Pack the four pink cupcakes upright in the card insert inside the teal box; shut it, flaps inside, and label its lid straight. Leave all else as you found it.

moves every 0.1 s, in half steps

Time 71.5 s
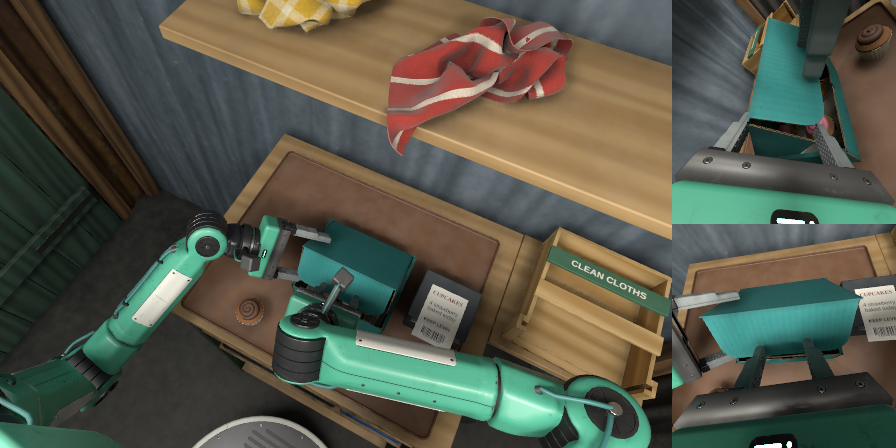C562 R504688315526576560592500461052e579643257 L495693333589545496461574445084e384714284

R502490504 L485494507509528529500
L486492510512530528500
R500502497 L485494507512530528500
R498512496 L484498506515528528500e511466564
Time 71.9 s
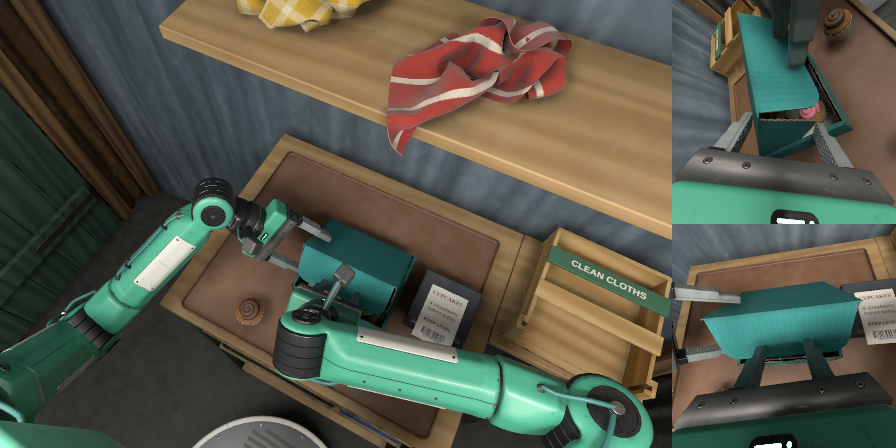C562 R504687316526576560592500461052e579642257 L492693335575564483435566463084e384705302

R497524493 L484506498514522522500
R495534489 L484516491511516515500
R495540487 L489522485507510507500
R495544487 L490526483
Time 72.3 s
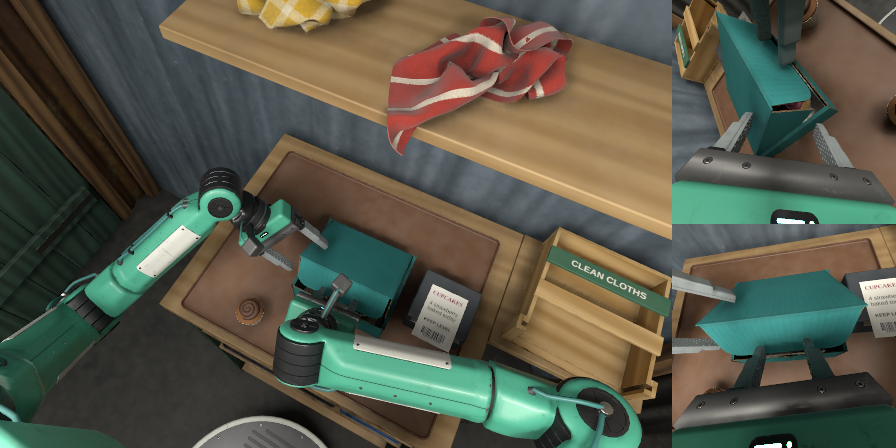C562 R503694314526576560592500461052e578647256 L489696334564574480423560478084e383702307

R495538487e495518497 L491532481
R493528483 L493536483
R491514474500498497500 L493538485499502502500
R494506467496496492500e496482512 L493550483
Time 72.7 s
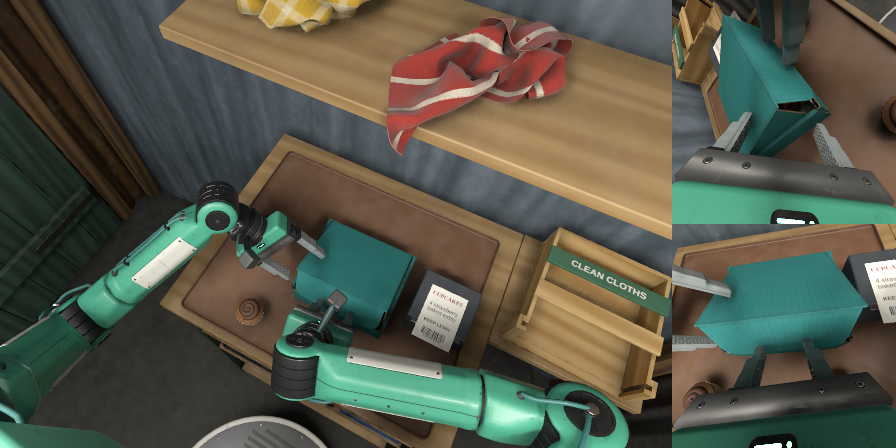C562 R501701310526575560592499462052e577651256 L487703331565573479424561478084e379704302

R512502466492488484500e503448517 L498540489
R529498469487480474500e510442510 L497528493502500501500
R544500472483476466500e513448502 L498516496
R553500474481474462500
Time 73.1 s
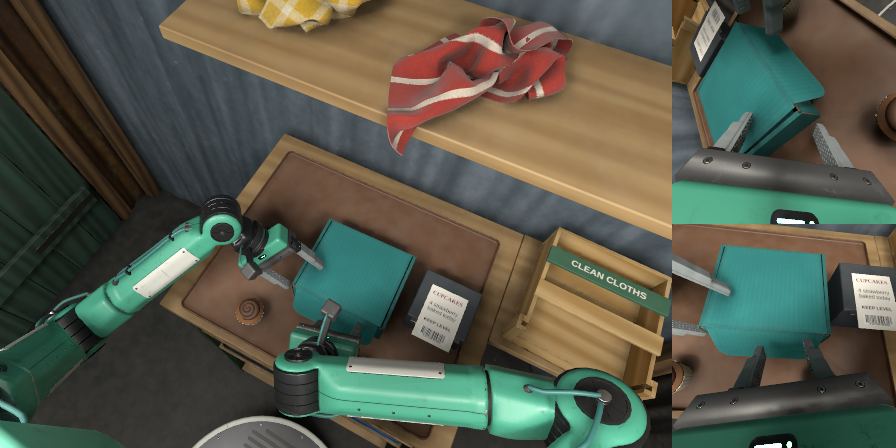C562 R507701304532575558594478475052e579639258 L487710330564574479424561478084e377706299

R557502475480472459500 L497492498
R560502474480472459500 L493476503499498502500
R566502473479472458500 L498458516492492504500
R569502473480472459500e514442490 L506452526484486506500
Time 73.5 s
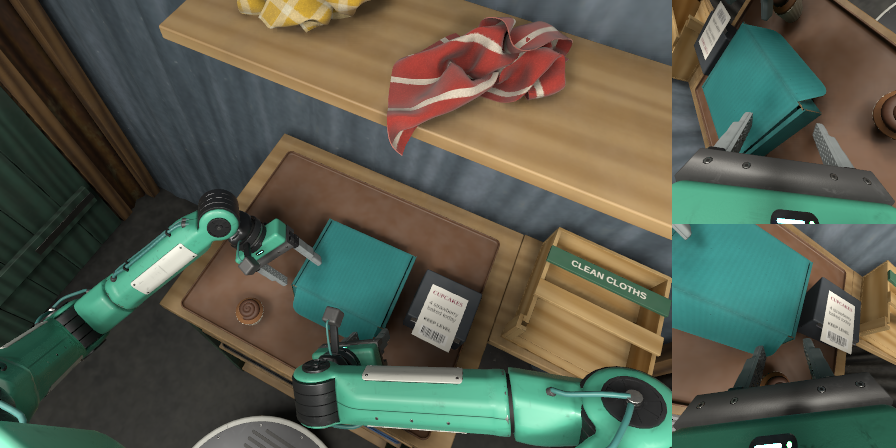C562 R520702298543572554585447502052e582629256 L486705332564574479423559474084e378704302

R567504474480470459500e511446491 L515456535474478509500
R563504476480470459500e507454493 L519466538466470510500e531496522
R555504478480472459500e503470495 L520478531462466512500e548496522
R546502481480472459500e500476500 L516484519461466514500
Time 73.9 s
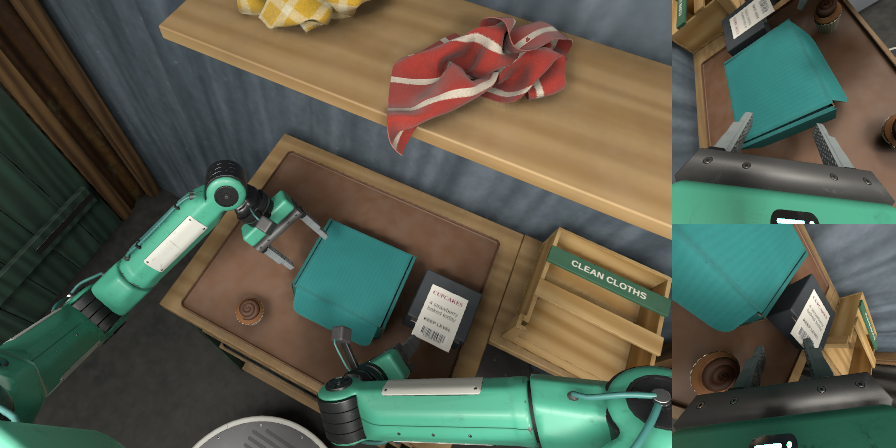C562 R534703294553565555561426528052e584619255 L490698340563574474428543446084e388702308

R540502482479474461500 L515490510464464513500
R537500482482474463500 L516494509464464513500
R528500488486480471500 L524494512462466512500
R519502491491486479500 L532490513465468512500
